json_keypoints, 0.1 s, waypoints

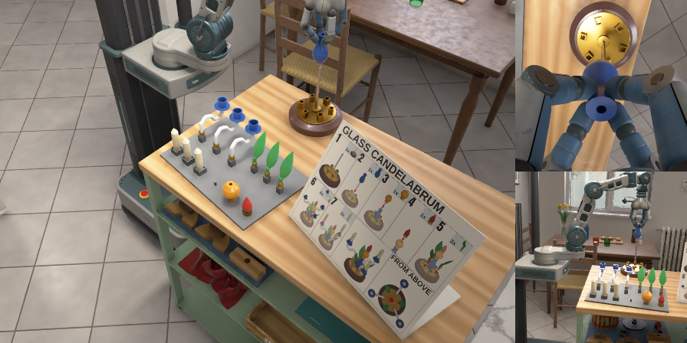R 575 129 303, 0 -1 -100, 58 81 -1, 18, tips 0 -19 156, 19 0 156, 0 18 157, -18 0 156. Base. Camera 1266 -898 1042, -47 51 -72, 74 67 0
{"arm": {"points": [575.6, 129.7, 423.2, 564.3, 113.2, 303.3, 586.4, 144.1, 303.0], "thumb": [0.0, -18.5, 156.0], "index": [18.6, 0.0, 156.5], "middle": [0.0, 18.5, 156.7], "ring": [-18.5, 0.0, 156.5]}, "base": [0.0, 0.0, 0.000]}

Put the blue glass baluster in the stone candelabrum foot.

{"arm": {"points": [575.7, 131.6, 417.1, 568.9, 122.2, 297.1, 582.3, 141.0, 297.1], "thumb": [0.0, 1.9, 143.8], "index": [-14.4, 0.0, 134.5], "middle": [0.0, -15.4, 133.8], "ring": [14.4, 0.0, 134.5]}, "base": [0.3, 0.0, 0.000]}
